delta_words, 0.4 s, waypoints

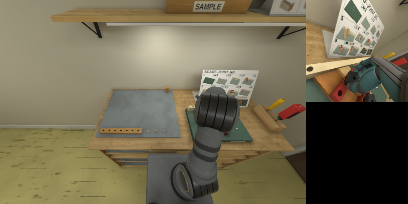R 388 574 432, 0 100 1, 87 0 50, 29, tips 14 18 105, 20 59 105, 5 60 105. Base. Head 0 49. Camera 1544, 0 75 66, 100 0 0

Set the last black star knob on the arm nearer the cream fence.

R down 1 tipaway 0 open 8t500495500i500504500m500504500 B500500500
